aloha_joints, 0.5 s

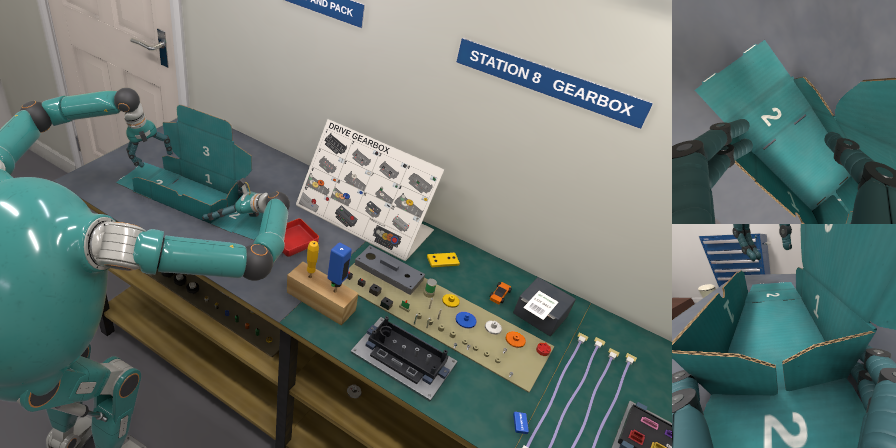R joints 69 70 -43 82 141 -60 7, 574 -182 29, 8 90 -42, 100 -9 2, 126, tips 0 -90 136, 12 80 142, -12 79 143. L joints 106 51 -53 100 -102 98 30, 566 81 111, 25 -8 -97, 75 -62 24, 81, tips 0 54 146, 12 -45 146, -12 -42 144. Torso joints 360. Base. Camera -694 -1099 1273, 71 29 -64, 44 -89 9
[1.844, 0.888, -0.920, 1.742, -1.785, 1.714, 0.529, 0.64, 0.000, 0.054, 0.146, 0.012, -0.045, 0.146, -0.012, -0.042, 0.144, 1.200, 1.227, -0.750, 1.431, 2.465, -1.054, 0.116, 1.00, 0.000, -0.090, 0.136, 0.012, 0.080, 0.142, -0.012, 0.079, 0.143, 0.360, 0.000, 0.000, 0.000]

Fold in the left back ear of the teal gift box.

[1.867, 0.797, -0.904, 1.433, -1.840, 1.612, 0.607, 0.41, 0.000, 0.037, 0.134, 0.012, -0.030, 0.131, -0.012, -0.030, 0.131, 1.204, 1.221, -0.755, 1.425, 2.462, -1.058, 0.120, 1.00, 0.000, -0.079, 0.142, 0.012, 0.067, 0.147, -0.012, 0.067, 0.148, 0.360, 0.000, 0.000, 0.000]
